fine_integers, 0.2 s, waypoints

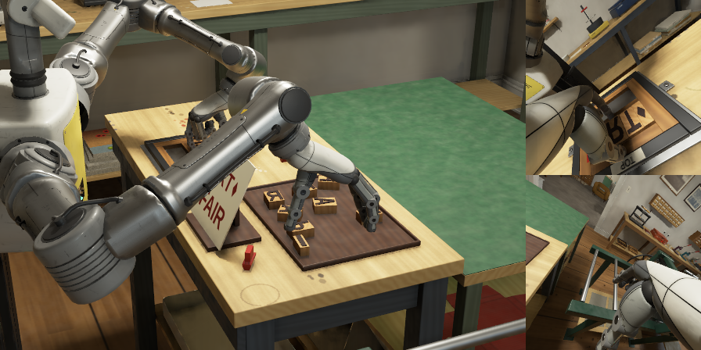R 560 -387 267, 0 0 -100, 100 0 0, 104, tips 9 -10 133, 25 112 135, 7 113 135, -11 113 131. L 386 451 34, -1 0 -100, 96 30 -1, 35, tips 13 -16 134, 16 -85 136, 7 -48 68, -11 -46 60. Base. Camera 355 -1580 928, 8 90 -44, 100 -9 0
55971,-38745,26699,-22199,-22210,29,10370,876,-995,13308,2489,11223,13492,652,11267,13535,-1138,11307,13135,38636,45092,3421,-18619,-25244,101,3456,1286,-1576,13408,1555,-8460,13569,691,-4845,6782,-1076,-4626,6001,0,0,0

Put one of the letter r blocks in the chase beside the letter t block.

55973,-38745,26700,-22193,-22205,20,10370,877,-993,13308,2491,11221,13493,655,11266,13535,-1140,11305,13136,38659,45156,4145,-18625,-25246,91,3792,1286,-1376,13408,1570,-8546,13574,692,-4829,6759,-1072,-4542,6060,2,-6,-1
